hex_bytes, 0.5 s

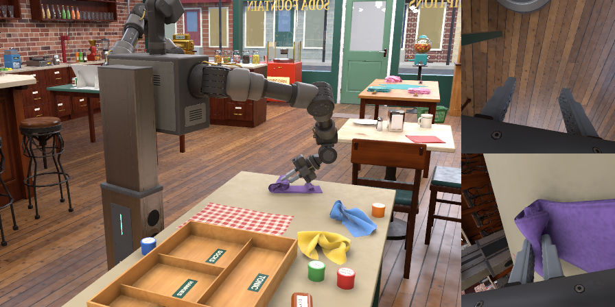R 225 617 1810, -81 58 5, 58 81 -4, 11. L -255 409 2156, 0 100 0, -86 0 52, 59. Base. Camera 657, 0 26 96, 100 0 0

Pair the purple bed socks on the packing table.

80285684D72380C7FBECC80080080080080080076F800800800
